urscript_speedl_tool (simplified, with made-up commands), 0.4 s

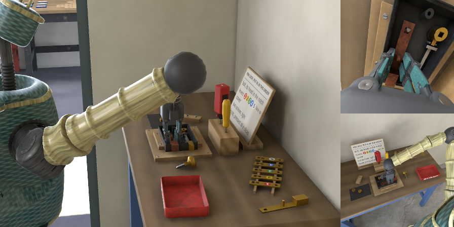R 4 813 1846, 0 100 1, 99 0 17, 24. Base. Camera 852, 0 36 93, 100 0 0

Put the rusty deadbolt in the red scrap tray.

speedl(in_tool([-0.044, -0.003, -0.100, 0.01, -0.01, 0.02]), a=5)
rq_move(215)
set_base([0.000, 0.000, 0.000])
